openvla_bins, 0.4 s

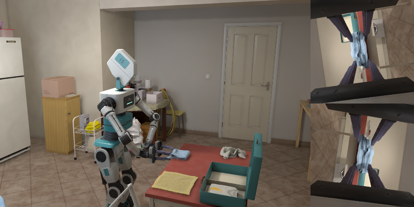R 114 431 2263, 98 4 -18, 0 -98 -21, 43. L 150 413 2355, 86 11 -49, 0 98 21, 43. Base. Camera 895, 0 -98 -21

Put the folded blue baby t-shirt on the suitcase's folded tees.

126 128 128 128 128 128 68 126 128 128 128 128 128 69 128 128 128
